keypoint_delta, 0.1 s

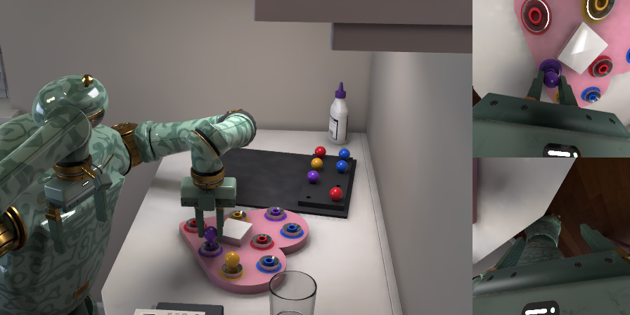R -297 649 1008, 0 100 0, -46 0 -89, 110. L -60 736 1136, 1 100 1, 100 -1 -8, 29. Base. Camera 808, 0 44 90, 100 1 0

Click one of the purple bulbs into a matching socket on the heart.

R500500500 L499515501488499500512499499 B500500500
